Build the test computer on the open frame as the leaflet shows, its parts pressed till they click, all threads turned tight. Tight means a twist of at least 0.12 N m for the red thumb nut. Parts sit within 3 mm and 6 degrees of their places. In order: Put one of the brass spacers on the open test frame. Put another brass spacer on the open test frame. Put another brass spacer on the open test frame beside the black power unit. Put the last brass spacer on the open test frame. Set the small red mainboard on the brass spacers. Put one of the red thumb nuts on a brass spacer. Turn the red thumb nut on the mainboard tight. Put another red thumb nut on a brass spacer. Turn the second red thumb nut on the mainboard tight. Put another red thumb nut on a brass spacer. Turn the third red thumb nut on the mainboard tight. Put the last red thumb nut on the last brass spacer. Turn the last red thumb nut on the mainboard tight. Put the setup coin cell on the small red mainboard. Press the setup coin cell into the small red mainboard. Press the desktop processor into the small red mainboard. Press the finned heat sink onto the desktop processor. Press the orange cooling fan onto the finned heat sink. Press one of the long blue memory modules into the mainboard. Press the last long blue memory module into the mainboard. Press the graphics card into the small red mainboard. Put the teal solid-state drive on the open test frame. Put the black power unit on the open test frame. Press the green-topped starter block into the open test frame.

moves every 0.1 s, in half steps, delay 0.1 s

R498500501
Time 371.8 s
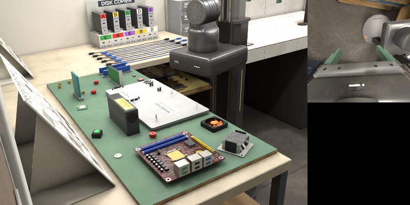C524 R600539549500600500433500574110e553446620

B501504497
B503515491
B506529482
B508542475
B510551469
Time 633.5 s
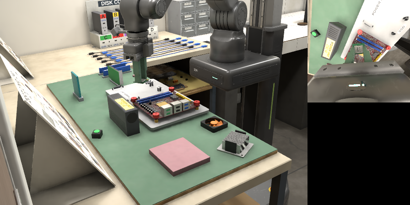C524 R489588492500600500552500586025e539463531

R558512488500558500500
R553526488499550498500
R543546491499538498500
R533560493500526500500
R521560497500514500500
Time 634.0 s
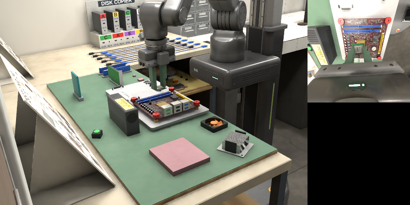C524 R502596489500600500584500554025e544463527

R509548499498506501500
R504532502
R502520503
hold
hold
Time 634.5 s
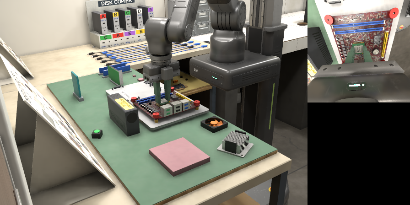C524 R504606489500600500587500550025e541468519

R501498502
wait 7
R499498503
hold
hold
hold
hold
hold
hold
R502502503500502500500
R502504503
R501508502
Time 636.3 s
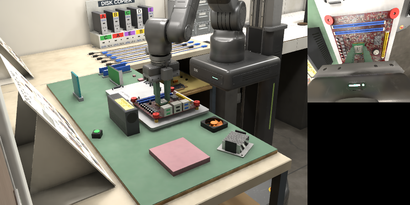C524 R504607489500600500587500549025e541468519

R501508502
R501504502
R501502502
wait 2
R501508502
R501512502
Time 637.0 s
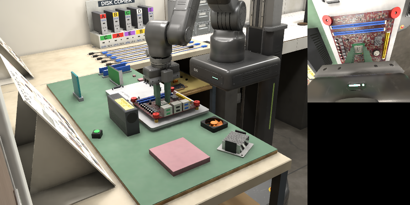C524 R504608489500600500587500549025e541469518

R501520502
R501526502
R502528503
R502530503
hold
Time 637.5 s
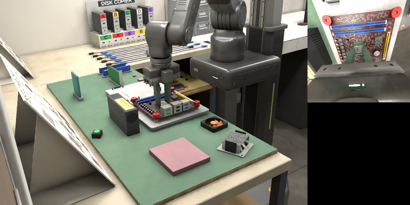C524 R504608489499600499587501549025e540470518

hold
R502518503
R502506503
R502502503
R502500503502500499510
R502498503502500499506
